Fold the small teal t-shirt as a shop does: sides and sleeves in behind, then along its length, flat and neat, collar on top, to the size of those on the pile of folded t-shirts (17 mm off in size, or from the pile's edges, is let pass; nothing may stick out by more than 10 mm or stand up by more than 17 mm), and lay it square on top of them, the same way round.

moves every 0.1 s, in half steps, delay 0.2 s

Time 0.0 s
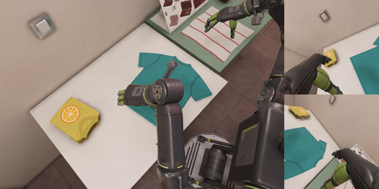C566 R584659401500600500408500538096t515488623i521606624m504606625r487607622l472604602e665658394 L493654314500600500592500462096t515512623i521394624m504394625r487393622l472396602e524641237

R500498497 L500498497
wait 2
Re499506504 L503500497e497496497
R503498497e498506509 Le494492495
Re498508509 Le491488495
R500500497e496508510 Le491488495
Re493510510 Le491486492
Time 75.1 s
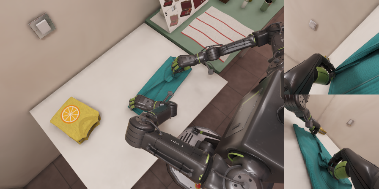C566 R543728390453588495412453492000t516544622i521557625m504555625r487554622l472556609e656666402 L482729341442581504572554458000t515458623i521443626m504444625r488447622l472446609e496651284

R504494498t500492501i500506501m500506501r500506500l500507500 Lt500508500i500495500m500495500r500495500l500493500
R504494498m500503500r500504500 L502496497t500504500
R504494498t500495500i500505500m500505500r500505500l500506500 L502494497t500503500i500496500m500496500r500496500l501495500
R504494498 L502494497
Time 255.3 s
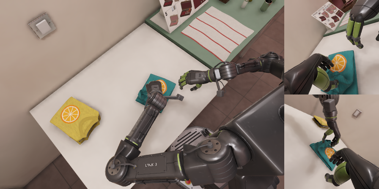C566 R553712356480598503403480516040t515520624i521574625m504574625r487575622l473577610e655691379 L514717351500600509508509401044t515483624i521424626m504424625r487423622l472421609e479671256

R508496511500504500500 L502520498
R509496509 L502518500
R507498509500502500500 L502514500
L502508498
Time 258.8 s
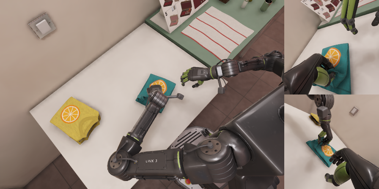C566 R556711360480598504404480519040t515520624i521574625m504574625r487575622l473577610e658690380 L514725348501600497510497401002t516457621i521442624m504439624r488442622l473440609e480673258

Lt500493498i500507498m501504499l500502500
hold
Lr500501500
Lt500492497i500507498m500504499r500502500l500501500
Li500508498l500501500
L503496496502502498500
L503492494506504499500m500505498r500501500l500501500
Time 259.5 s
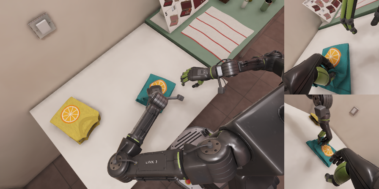C566 R556711360480598504404480519040t515520624i521574625m504574625r487575622l473577610e658690380 L514725348500600497510497401001t516457622i521442625m504440625r487445622l473443609e480673258

L504488490508504501500t500491496i499508497r500501500l500501500
L506488487508506501500
L506488487510508500500l500501500
L504488486512508500500
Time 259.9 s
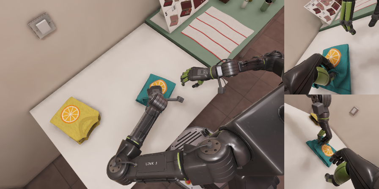C566 R556711360480598504404480519040t515520624i521574625m504574625r487575622l473577610e658690380 L515723347500600501507501400001t516458622i521443625m504441625r487446622l472444609e479671254

L504490484512508500500
L505492483512508500500
L503494482516510500500
L503498482520512499500
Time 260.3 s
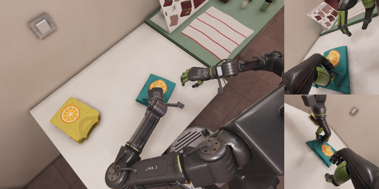C566 R556711360480598504404480519040t515520624i521574625m504574625r487575622l473577610e658690380 L515722344500600510501510400001t516458622i521443625m504441625r487446622l472445609e479668247

L501498480523512495500
L501500478525514496500
L501502478525514496500t500490497
L499502480525514496500
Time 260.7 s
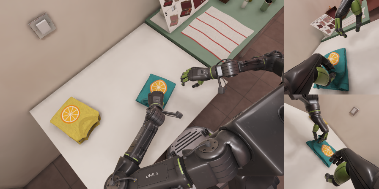C566 R556711360480598504404480519040t515520624i521574625m504574625r487575622l473577610e658690380 L516721341503597523493523403001t516458622i521443625m504441625r487446622l472445609e480665239

L499502482525512496500
L501504482523512495500r500501500
L501506482521512497500i499509497m500505498l500501500
L498506484519510497500
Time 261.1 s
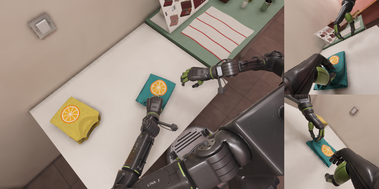C566 R556711360480598504404480519040t515520624i521574625m504574625r487575622l473577610e658690380 L515722337509591540484541410000t517457622i521442625m504441625r487446622l472445609e482662230

L498506486517508497500
L500506488514506498500t500490496i500510497
L502504490508504499500
L501502496504502499500
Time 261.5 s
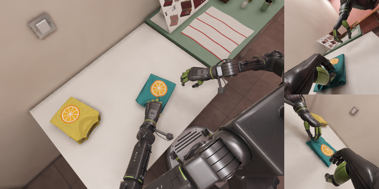C566 R556711360480598504404480519040t515520624i521574625m504574625r487575622l473577610e658690380 L515723334515584552478554419000t516457622i520442625m504442625r487447622l472446609e488666223

Lr500501500
L502498500500500500500
hold
hold
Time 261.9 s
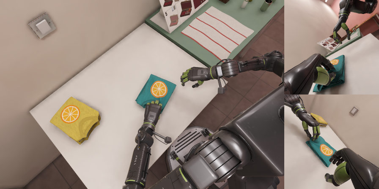C566 R556711360480598504404480519040t515520624i521574625m504574625r487575622l473577610e658690380 L515724333517581555477558422000t517457622i521442626m504442625r487447622l472446609e490668221

hold
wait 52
L500500500502502500500
L498504502504504501500
L498506502506504499500
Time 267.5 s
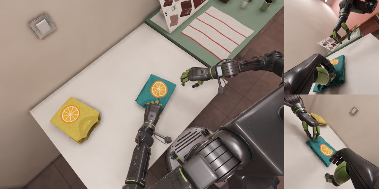C566 R556711360480598504404480519040t515520624i521574625m504574625r487575622l473577610e658690380 L515724333517582555477558422000t517457622i521442626m504442625r487448622l472446609e490668221

L498506502507506497500
L496508499507506497500
L496508501507506497500
L496508501507506497500
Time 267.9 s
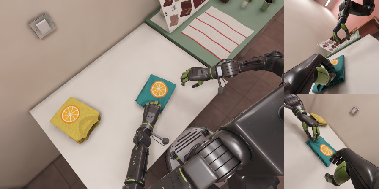C566 R556711360480598504404480519040t515520624i521574625m504574625r487575622l473577610e658690380 L514726334520578559474562426000t517457622i521442626m504442625r487448622l472446609e491670222

L496508501506506499500e507518505
L496508501506506499500
L498506502504504499500
hold
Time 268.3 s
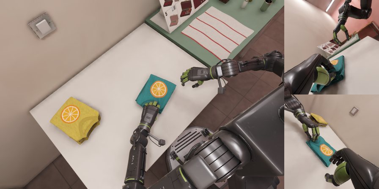C566 R556711360480598504404480519040t515520624i521574625m504574625r487575622l473577610e658690380 L513728334525575561472566430000t517457622i521442626m504442625r487448622l472446609e492674223

hold
hold
L504496503t500491497
L503494505t499498499i500504498m500502499r500496500l500496500
L503492505t499507501i500499499m500498500r500492500l500494500
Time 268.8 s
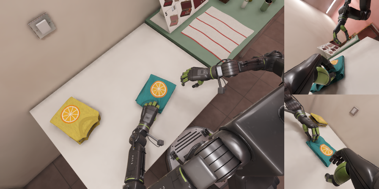C566 R556711360480598504404480519040t515520624i521574625m504574625r487575622l473577610e658690380 L513728335525575562472567431000t517457622i521443626m504442625r487448622l472446609e492674223

L503492505502502500500t498512502i500494500m500495501r500489500l500492500
L503494505t498514502i500492501m500493501r500491500l500493500
L503494505500500500500t499511501i500493500m500494500r500493500l500492500
L505492505t500507500i500495500m500495500r500494500l500492500
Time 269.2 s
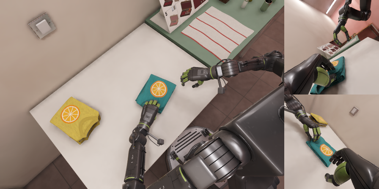C566 R556711360480598504404480519040t515520624i521574625m504574625r487575622l473577610e658690380 L513727336526574562471567432011t515465624i521440625m504439625r487439622l472439609e491674224

Lt500504500i500497500
L501496496
L496496489i500499500m500499500r500499500
L493498483i500499500
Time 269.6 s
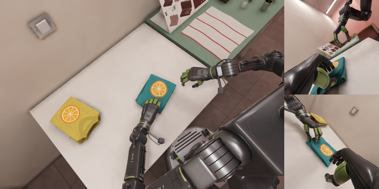C566 R556711360480598504404480519040t515520624i521574625m504574625r487575622l473577610e658690380 L513726336526574562472567431026t515474624i521433626m504433625r487432622l472430609e491674224

L493498479i500499500m500499500r500499500l500499500
L491498476
L491496476t500501500i500499500m500499500r500499500l500499500
L489496478l500499500
